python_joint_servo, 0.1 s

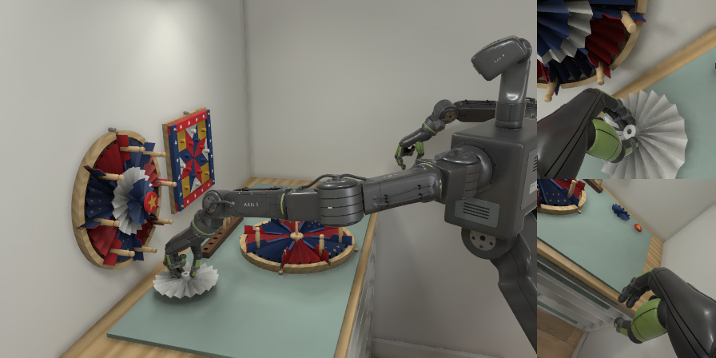R joints 97 73 -90 128 78 -61 30, 420 -221 1006, 1 -1 -100, 87 50 1, 22, tips 15 28 124, 24 66 126, 6 65 125, -10 40 66, -21 39 60. L joints 93 78 -104 63 78 -46 30, 494 674 917, 0 1 -100, -81 -59 -1, 17, tips 15 -31 124, 24 -62 125, 6 -63 125, -10 -41 63, -21 -39 57. Torso joints 406. Base. Camera -429 1214 1511, 71 -63 -32, -68 -74 -3
right.servo_j([1.689, 1.273, -1.565, 2.239, 1.357, -1.062, 0.516])
right.gripper.move(0.022)
right.move_thumb(0.015, 0.028, 0.124)
right.move_index(0.024, 0.066, 0.126)
right.move_middle(0.006, 0.065, 0.125)
right.move_ring(-0.010, 0.040, 0.066)
right.move_little(-0.021, 0.039, 0.060)
left.servo_j([1.617, 1.357, -1.822, 1.100, 1.357, -0.797, 0.516])
left.gripper.move(0.017)
left.move_thumb(0.015, -0.031, 0.124)
left.move_index(0.024, -0.062, 0.125)
left.move_middle(0.006, -0.063, 0.125)
left.move_ring(-0.010, -0.041, 0.063)
left.move_little(-0.021, -0.039, 0.057)
torso.move(0.406)
base.move(0.000, 0.000, 0.000)

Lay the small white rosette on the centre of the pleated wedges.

right.gripper.move(0.023)
left.servo_j([1.695, 1.413, -1.782, 1.325, 1.210, -0.951, 0.681])
left.gripper.move(0.002)
left.move_thumb(0.015, -0.035, 0.123)
left.move_index(0.023, -0.061, 0.125)
left.move_ring(-0.010, -0.041, 0.062)
